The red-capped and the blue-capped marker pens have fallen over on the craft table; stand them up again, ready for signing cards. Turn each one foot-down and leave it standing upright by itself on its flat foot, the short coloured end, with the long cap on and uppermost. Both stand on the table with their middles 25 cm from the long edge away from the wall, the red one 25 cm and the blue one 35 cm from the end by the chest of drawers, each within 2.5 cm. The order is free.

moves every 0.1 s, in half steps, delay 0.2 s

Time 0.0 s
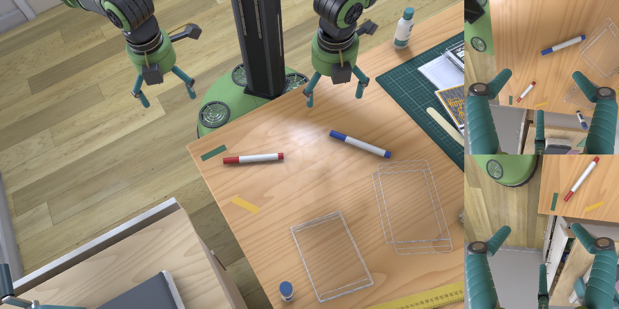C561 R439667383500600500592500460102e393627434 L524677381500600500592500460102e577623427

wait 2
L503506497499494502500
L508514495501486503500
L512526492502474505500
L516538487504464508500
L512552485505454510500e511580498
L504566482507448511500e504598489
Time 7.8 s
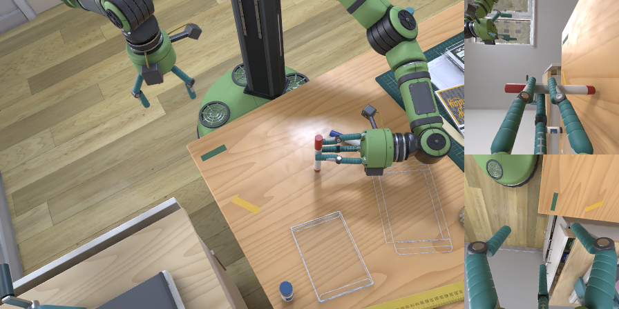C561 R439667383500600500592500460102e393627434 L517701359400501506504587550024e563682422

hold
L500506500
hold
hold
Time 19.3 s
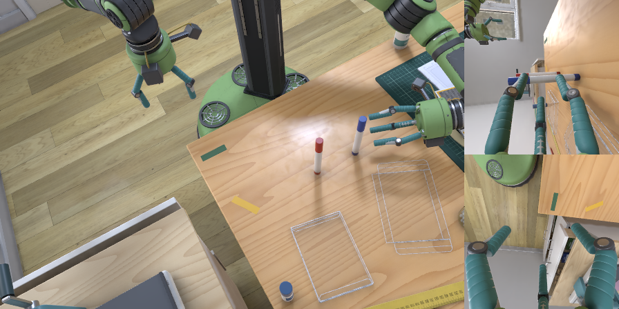C561 R439667383500600500592500460102e393627434 L553702370403525496519584551053e576672433

L537474499501498468500e525446514
L518484498
hold
hold
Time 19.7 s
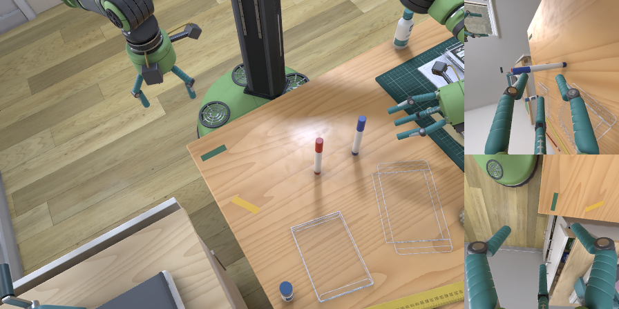C561 R439667384500600500592500460102e393627434 L561697370410543494534578552053e580663435

hold
hold
hold
hold
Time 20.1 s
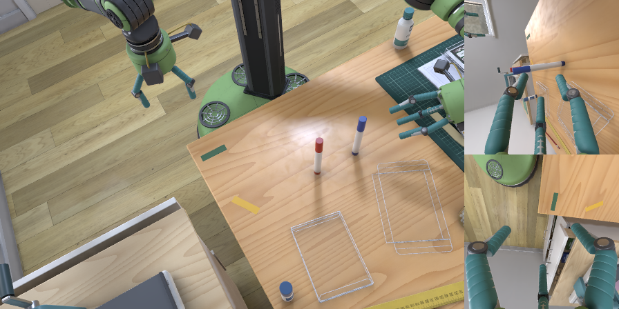C561 R439667383500600500592500460102e393627434 L561696370410544495535578552053e580662435

hold
hold
hold
hold
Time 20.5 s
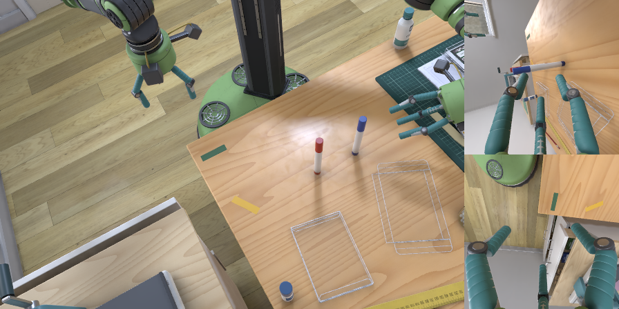C561 R439667383500600500592500460102e393627434 L561696370410544495535578552053e580662435

hold
hold
hold
hold
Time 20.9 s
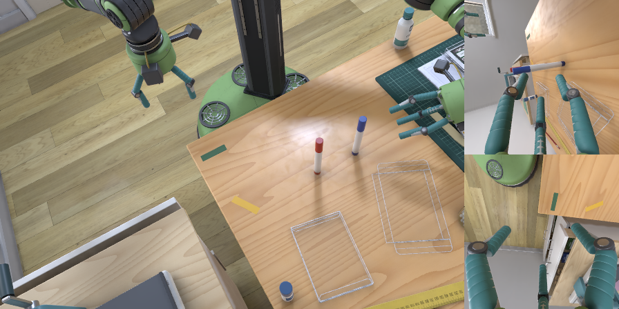C561 R439667383500600500592500460102e393627434 L561696370410544495535578552053e580662435

hold
hold
hold
hold
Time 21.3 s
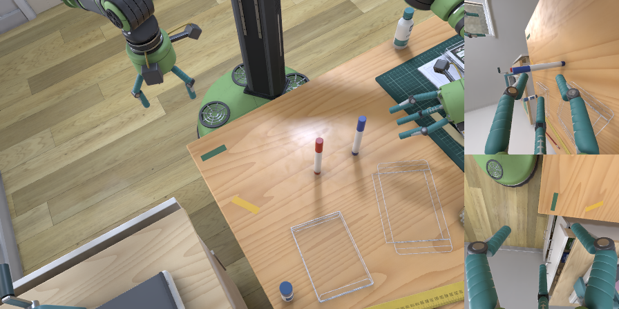C561 R439667383500600500592500460102e393627434 L561696370410544495535578552053e580662435

hold
hold
hold
hold
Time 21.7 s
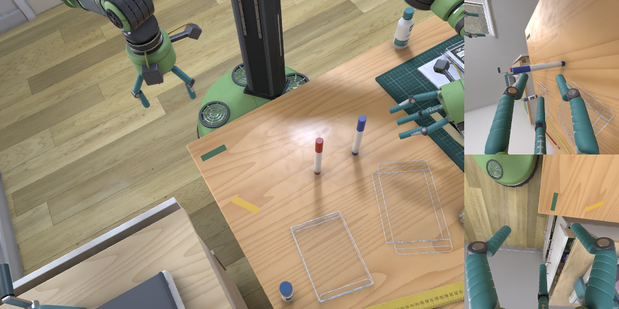C561 R439667383500600500592500460102e393627434 L561696370410544495535578552053e580662435

done
